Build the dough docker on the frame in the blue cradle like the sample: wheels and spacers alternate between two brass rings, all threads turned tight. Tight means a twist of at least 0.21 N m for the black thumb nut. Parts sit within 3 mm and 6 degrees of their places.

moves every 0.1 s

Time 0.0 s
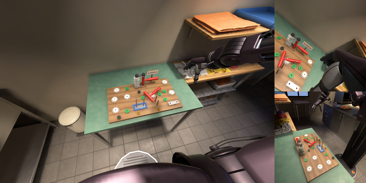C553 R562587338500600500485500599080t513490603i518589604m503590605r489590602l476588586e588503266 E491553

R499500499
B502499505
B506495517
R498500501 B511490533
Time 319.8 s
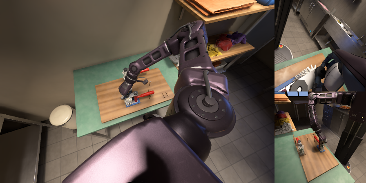C562 R480642316501600500430501429012t513522591i514556591m506537553r491535547l482535543e547559334 E461562

hold
Rt501505498i501494498
Rt499500500i500499500
R499500499t500498500i500502500
Rt500495501i500504500
Rt500495500i499505500m500499502r500500501l500499501
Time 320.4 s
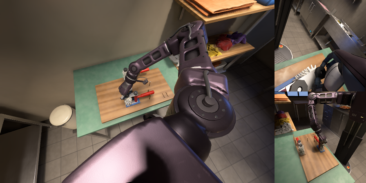C562 R480642316500600500430501429016t513519591i514558592m506537553r491535547l482535543e547559334 E461562

Rt500495500m500500505l500498504
Rt501499499m500500505r500499505l500499503
Rm500500505r500499504
R500498499500496500500m500500505l501500504
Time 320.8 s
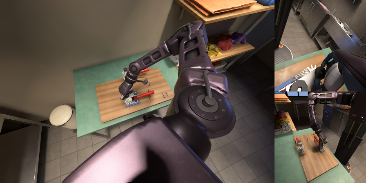C562 R480642316500600500430501429021t514516590i514562592m506537559r492534552l482534546e547559334 E461562

R500494499500490500500r500500502
R499492499500477500500
R499491499500462500500r500500502
R499494498500450500500r500500502e464500508
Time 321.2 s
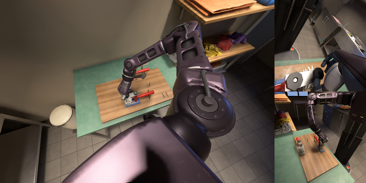C562 R480640316500600501461501408020t514516590i514562592m506537562r492534554l482533549e543559335 E461562

R499497498500446499500
R499499498500445499500
R500499498500445499500l500499501e455500503
R501499498500444499500e451494501
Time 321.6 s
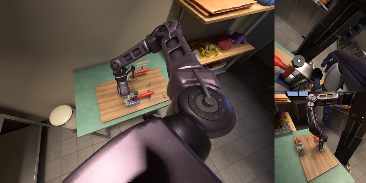C562 R481639315500600500533500406020t514516590i514562592m506537562r492534555l482533550e527560337 E461562

R500499499500444499500e450485499
R500501499501445499500e451483496
R500503499501445499500e449481492
R501505499501444499500e454483490
